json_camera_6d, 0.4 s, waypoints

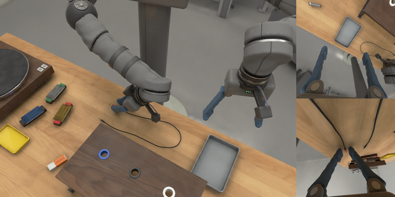R -113 27 909, -55 22 80, -50 69 -53, 22. L 229 52 652, 0 62 79, -99 -13 10, 124. Camera 758, 0 -62 -79
{"right": {"position": [-0.113, 0.027, 0.909], "rotation": [0.669, 0.693, 0.269, -0.496, 0.685, -0.533], "gripper": 0.022}, "left": {"position": [0.229, 0.052, 0.652], "rotation": [-0.164, 0.777, -0.608, -0.986, -0.127, 0.104], "gripper": 0.124}}

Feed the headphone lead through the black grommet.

{"right": {"position": [-0.113, 0.034, 0.919], "rotation": [0.673, 0.689, 0.269, -0.488, 0.687, -0.538], "gripper": 0.022}, "left": {"position": [0.229, 0.052, 0.652], "rotation": [-0.164, 0.777, -0.608, -0.986, -0.127, 0.104], "gripper": 0.124}}
